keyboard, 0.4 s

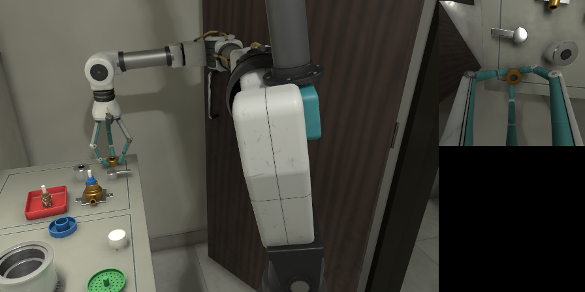R -336 530 988, 0 100 0, -99 0 14, 35, tips 0 -19 200, 22 13 199, -24 14 199. Base. Camera 548, 0 44 90, 100 0 0

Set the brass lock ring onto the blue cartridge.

> a1 r57 s35 q8 x19 thumb 0 14 -5 index -19 -10 -6 middle 19 -10 -6
